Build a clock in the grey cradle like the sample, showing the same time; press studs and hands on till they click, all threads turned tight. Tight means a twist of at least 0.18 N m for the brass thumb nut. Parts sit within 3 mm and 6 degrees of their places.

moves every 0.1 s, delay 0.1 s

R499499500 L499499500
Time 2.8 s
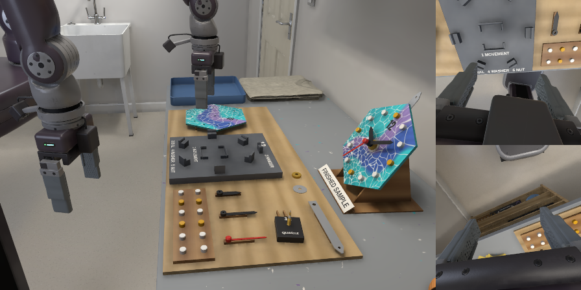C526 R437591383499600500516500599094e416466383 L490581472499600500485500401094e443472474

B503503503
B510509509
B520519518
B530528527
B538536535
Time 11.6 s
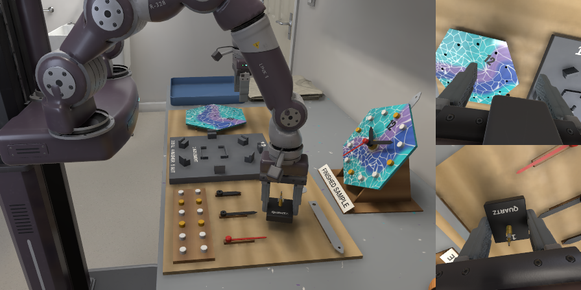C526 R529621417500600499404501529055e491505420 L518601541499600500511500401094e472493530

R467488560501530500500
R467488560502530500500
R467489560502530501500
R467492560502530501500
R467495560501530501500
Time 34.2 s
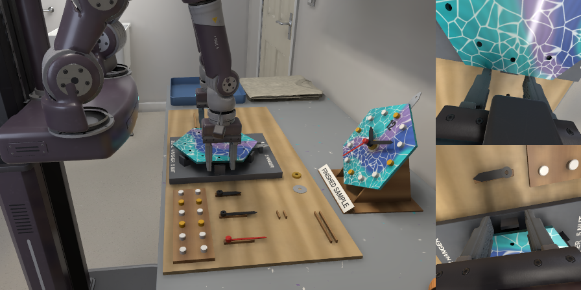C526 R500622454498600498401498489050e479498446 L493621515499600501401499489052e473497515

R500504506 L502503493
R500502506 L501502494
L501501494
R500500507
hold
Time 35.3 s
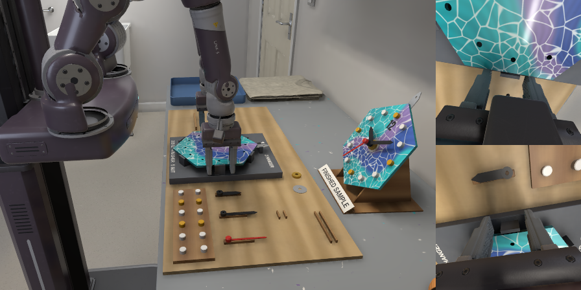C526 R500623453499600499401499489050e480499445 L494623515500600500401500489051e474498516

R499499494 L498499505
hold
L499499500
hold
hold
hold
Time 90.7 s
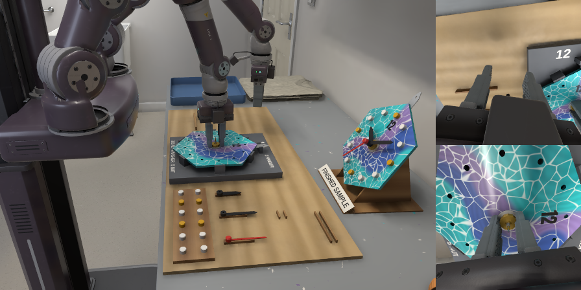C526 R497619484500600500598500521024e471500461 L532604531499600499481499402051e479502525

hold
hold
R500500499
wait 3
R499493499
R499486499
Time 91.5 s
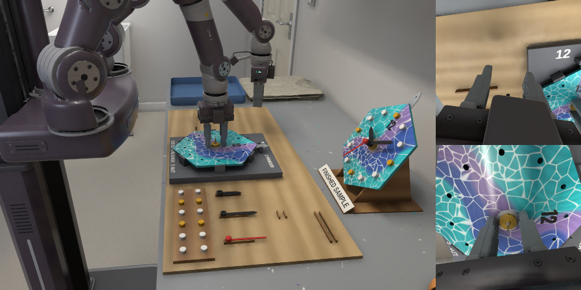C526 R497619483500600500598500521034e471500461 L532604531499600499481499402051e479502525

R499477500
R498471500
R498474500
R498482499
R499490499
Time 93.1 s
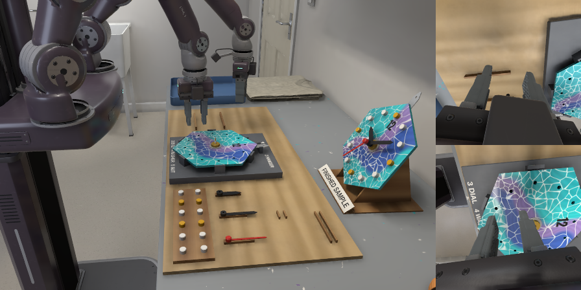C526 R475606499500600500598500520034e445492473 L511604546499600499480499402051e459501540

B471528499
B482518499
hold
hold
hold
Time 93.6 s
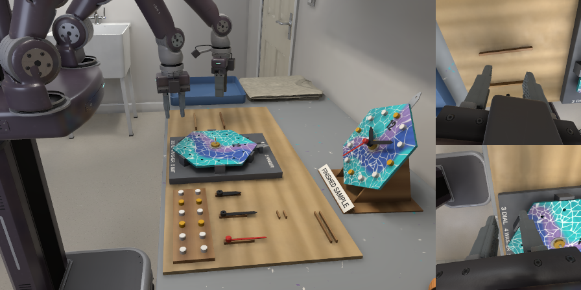C526 R466606506500600500598500520034e436492479 L502604553499600499480499402051e450502547

hold
hold
hold
hold
hold
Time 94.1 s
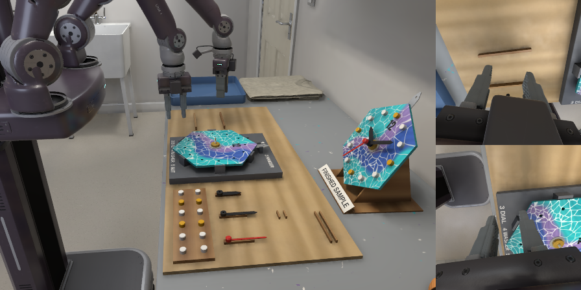C526 R466606506500600500598500520034e436492480 L502604553499600499480499402051e450502547

R502501491500501500491 L491499500
R504503481500502500500 L480499502
R507505465500504500500 L470498504
R511507452500505500500 L465499505
R514510443500506500500 L464499505
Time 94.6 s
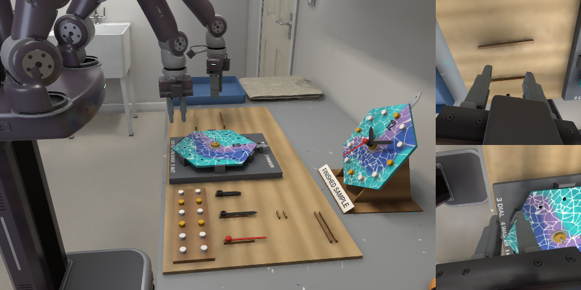C526 R469608496499600500599501516025e439491473 L494604554500600499480499402051e444496548

R516511440500506499500 L464499505
R516511439499506499500 L464499506
R515511438499507500500 L463499506
R514511438499507500500 L463499506
R515511438499507500500 L463500506
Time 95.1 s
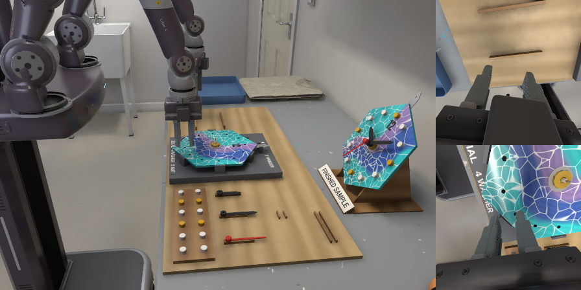C526 R477614466499600501600501505025e448494456 L475604557500600499480499402051e434489550

R515511439499506500500 L463500505
R515512440498506499500 L464499506
R514513442498506499500 L463499506501499501500
R513513448499506499500 L464499506
R509514463499504500500 L469500505
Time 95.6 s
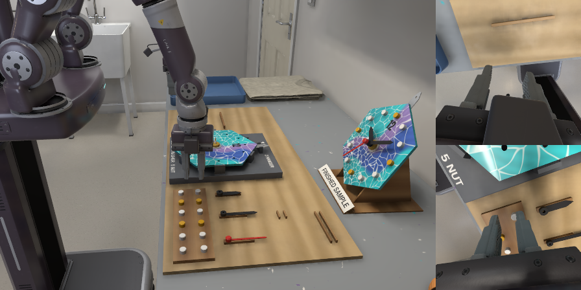C526 R485621436499600501600501493025e455501437 L456604560500600500481500402051e424484552

R505513479 L476500504
R502508492 L486500503
L494499502
R499500500
hold
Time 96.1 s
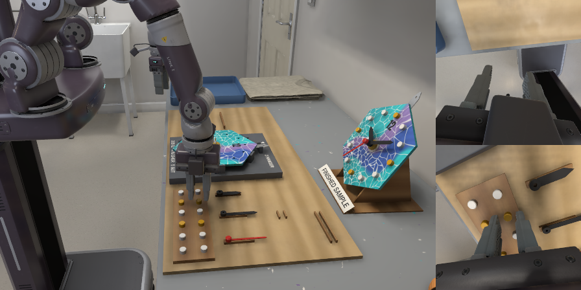C526 R487625428499600501600501491025e457505434 L448604562499600500481500402051e421483552

hold
hold
hold
R500499501
hold
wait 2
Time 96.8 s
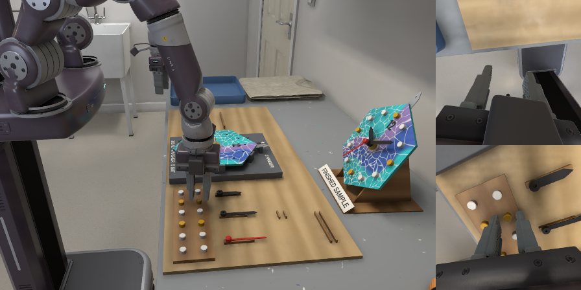C526 R487625428499600500600501491025e457505434 L448604562499600500481500402051e421483552

R498503500500501500500
R498506500
R499508500
R499507501
R498504501
hold
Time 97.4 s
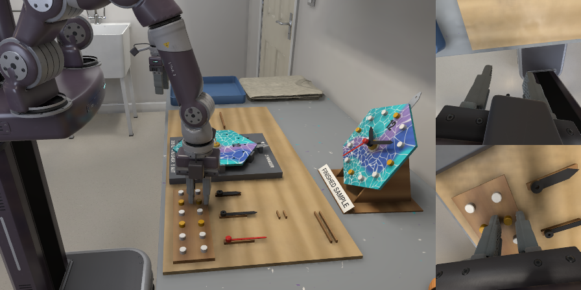C526 R486629428499600500600501490025e458507434 L448604562499600500481500402051e421483552

hold
R500499500500500499475
hold
hold
hold
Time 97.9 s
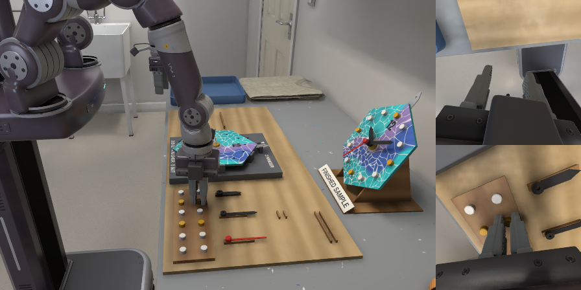C526 R487629428500600500600500490012e458507434 L448604562499600500481500402051e421483552

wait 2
R499494500
R499489501
R500482503
R503478509
R512477525
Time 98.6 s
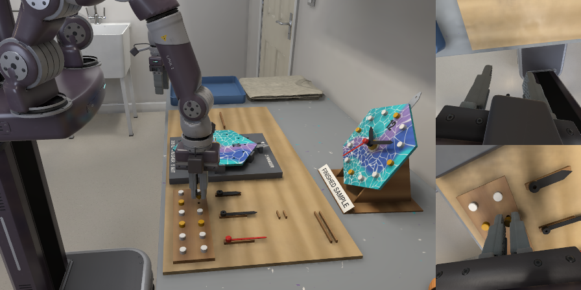C526 R487622430500600500600500490012e456503436 L448604562499600500481500402051e421483552

R522478542
R527482552
R528487555
R529491556
R529494556501500500500
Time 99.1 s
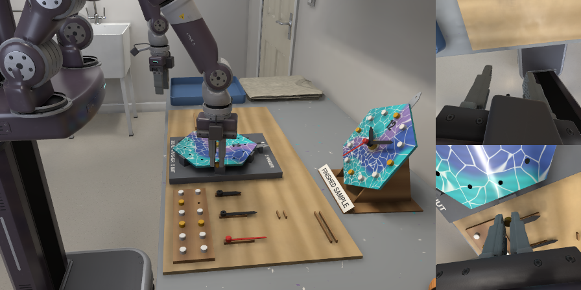C526 R502614457499600499600501490012e458502451 L448604562499600500481500402051e421483552

R529495557
R529496556501500500500
R528496553
R524498548
R516504533
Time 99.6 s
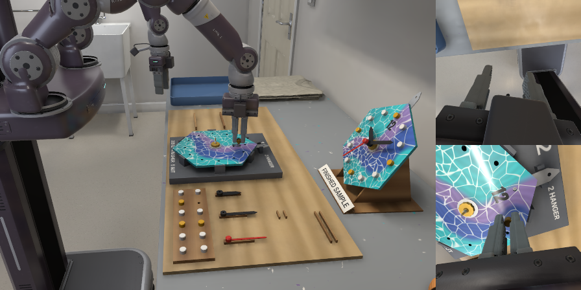C526 R517613484498600500600502490012e464512466 L448604562499600500481500402051e421483552

R509509517
R503509506
R500507501501500500500
hold
hold
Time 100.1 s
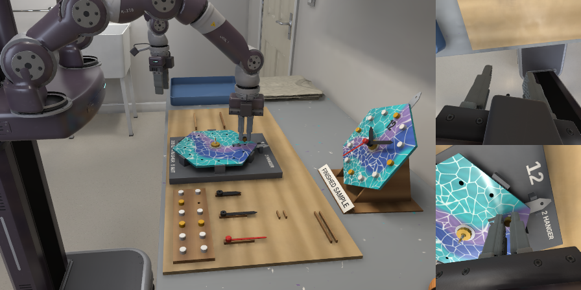C526 R518616486498600501599502490012e466517469 L448604562499600500481500402051e421483552

hold
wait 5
R500501499
R500503499500500499500
R500504499
R500504499
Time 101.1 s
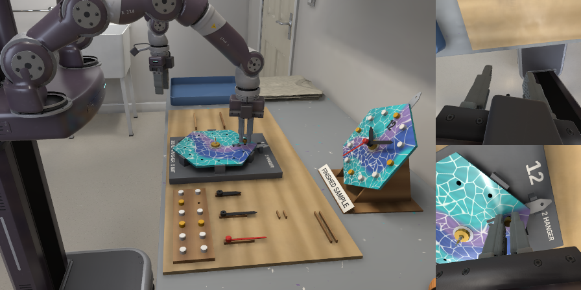C526 R518618486499600500600501490012e466518469 L448604562499600500481500402051e421483552

R500505499
R499504499
R499503499
hold
hold
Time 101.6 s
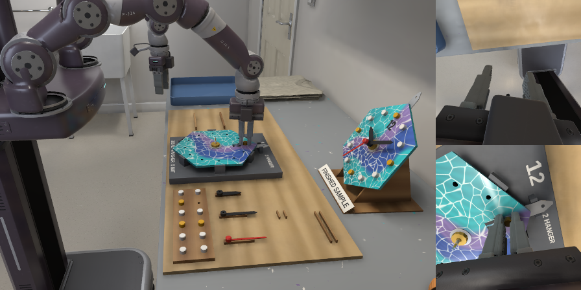C526 R519619486499600501600501490012e466519469 L448604562499600500481500402051e421483552

hold
R499502499
R499504499
R499506499
R499509499
R499510499
R499512499
hold
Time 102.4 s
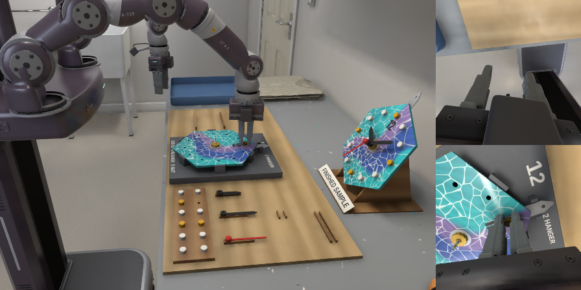C526 R519620486499600501600501490012e467520469 L448604562499600500481500402051e421483552

R499511499
R499509499
R499506499
R499504499
R499502499500499500510
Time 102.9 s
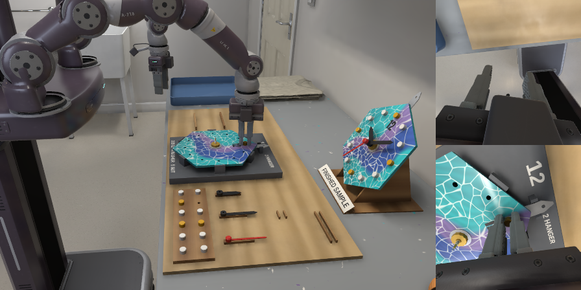C526 R519620486499600500600501490012e467520469 L448604562499600500481500402051e421483552

R499501499
hold
hold
hold
hold
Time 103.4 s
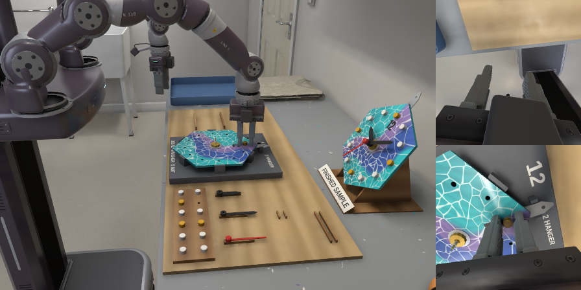C526 R519620486499600500600501491022e466520469 L448604562499600500481500402051e421483552

hold
hold
R499495499
R499491499501500500503
R496488495
R491487487
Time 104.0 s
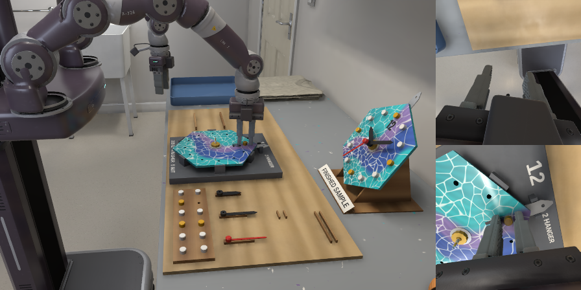C526 R518618486499600501600501491025e466517468 L448604562499600500481500402051e421483552

R480492471
R471498455
R464501446
R462502444499501500500
R461503444
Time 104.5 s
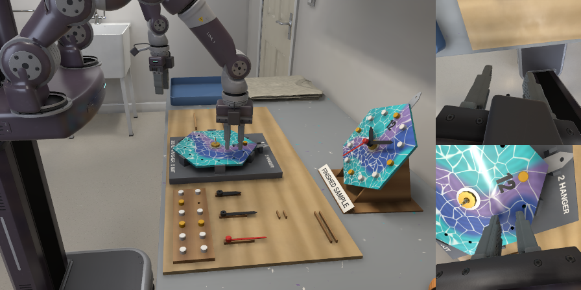C526 R506616467500600502600500491025e459504456 L448604562499600500481500402051e421483552

R462505444
R464510446
R467515451
R476518466
R487517482
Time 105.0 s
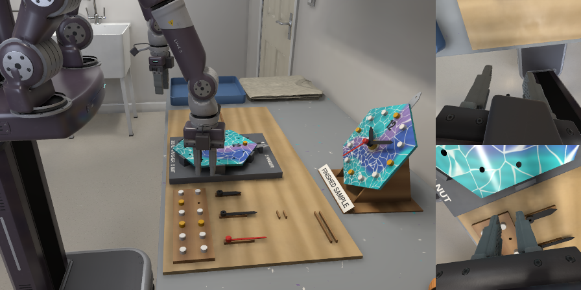C526 R487621441500600501599500490025e455502442 L448604562499600500481500402051e421483552

R494511493
hold
R499500499
hold
hold
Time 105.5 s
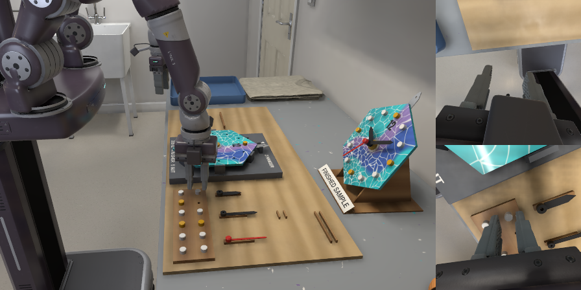C526 R485625438500600501599501490025e456504440 L448604562499600500481500402051e421483552

R500503500
R500507500
R499509500500499500500
R499508500
R499505500
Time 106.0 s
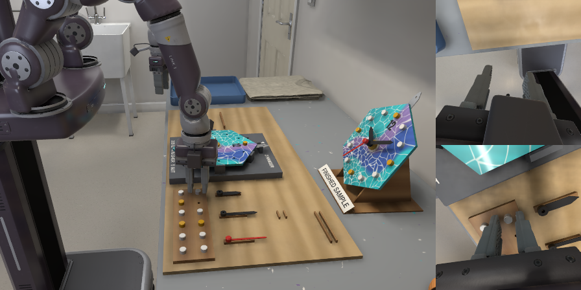C526 R485628438499600501600501491025e458506440 L448604562499600500481500402051e421483552

hold
hold
R499499500500500500475
hold
hold
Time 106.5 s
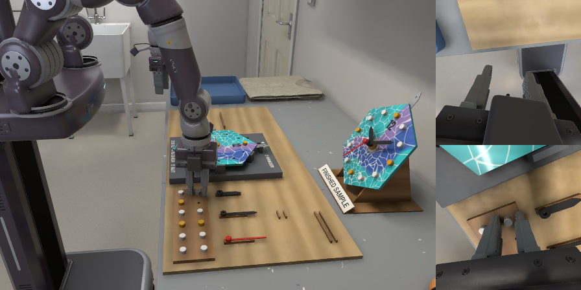C526 R485629438499600501600501491012e458507440 L448604562499600500481500402051e421483552

hold
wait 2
R499494500
R499489500
R500482501
R504478505
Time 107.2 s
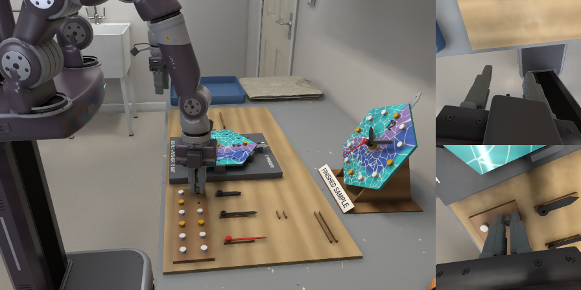C526 R486624438500600501600500491012e456504441 L448604562499600500481500402051e421483552

R514475518
R525475532
R533480541
R537487545
R538492547
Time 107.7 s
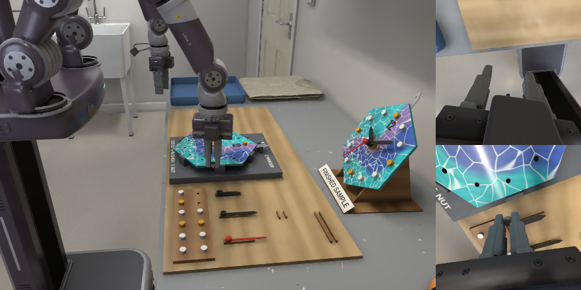C526 R499614453499600500600501491012e457501451 L448604562499600500481500402051e421483552

R537495546
R535496543
R531498538
R520504526
R510509513
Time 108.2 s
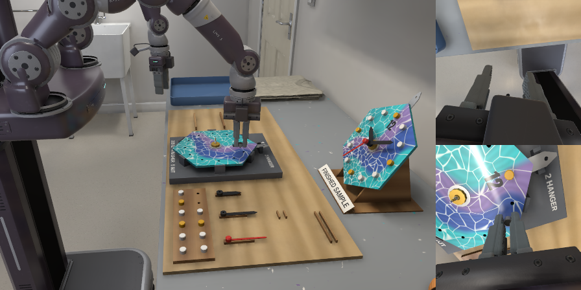C526 R516614473499600500600501491012e464511462 L448604562499600500481500402051e421483552

R503509504 L499499499
R500506500
R499503499
hold
hold
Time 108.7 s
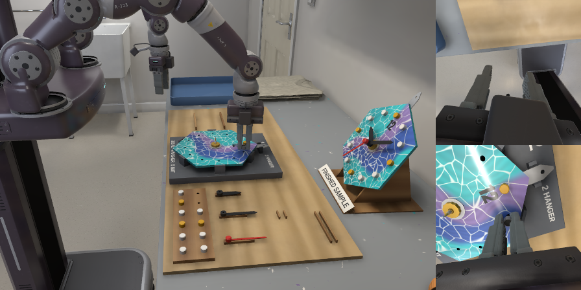C526 R517617475499600501600501491012e465514462 L448604562499600500481500402051e421483552

hold
R499502500
R499505500
R499507500
R499506499
R499503499
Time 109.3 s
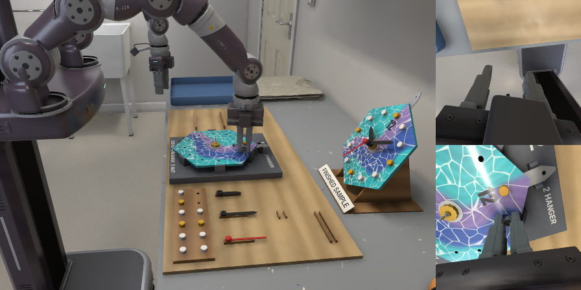C526 R517619475499600501600501491012e466516463 L448604562499600500481500402051e421483552

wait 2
R499502499
R499504499
R499506499
R499509499
R499510499
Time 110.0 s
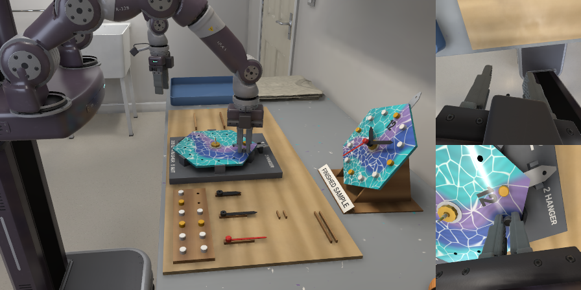C526 R517619475500600501600500491012e466516463 L448604562499600500481500402051e421483552

R499511499
R499511499
hold
R499509499
R499506499
R499504499
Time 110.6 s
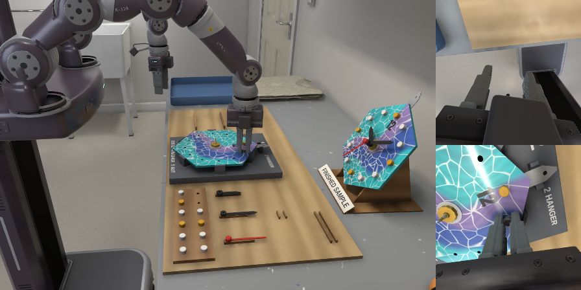C526 R517620475500600501600500491012e466516463 L448604562499600500481500402051e421483552

R499502499500500500510
R499501499
hold
hold
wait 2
R499496499
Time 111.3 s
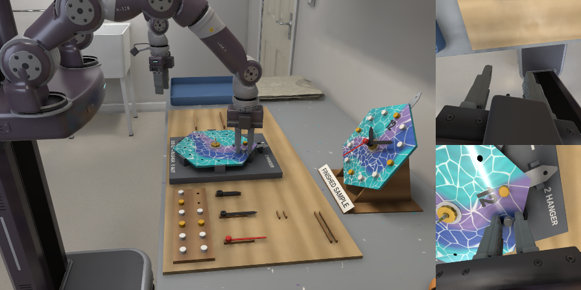C526 R517620475500600501600501491022e466516463 L448604562499600500481500402051e421483552

R499491499500500500503
R496488496
R490488491
R476492478
R463497466500499500500
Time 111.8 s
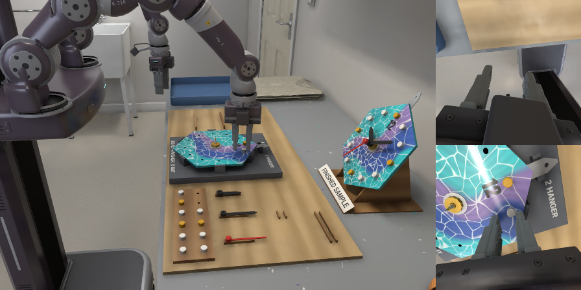C526 R512616470500600501600500491025e463509460 L448604562499600500481500402051e421483552

R454501458
R452503456
R451505455500499501500
R451506455
R454510457499499501500
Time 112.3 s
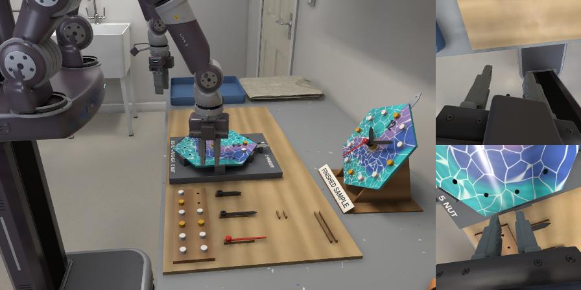C526 R488617448500600501600500493025e453499447 L448604562499600500481500402051e421483552

R459515462499499500500
R471517473
R483515485
R493510494
hold
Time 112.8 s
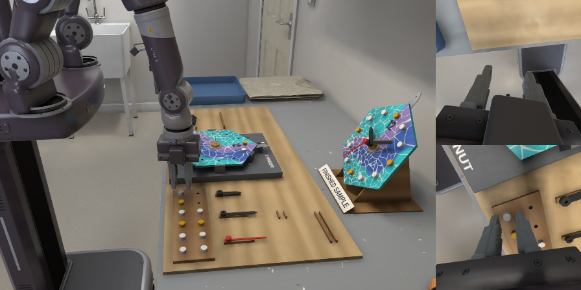C526 R475625437500600501600500494025e452501439 L448604562499600500481500402051e421483552

hold
hold
R499503500
R499507500
R499509500500500501500
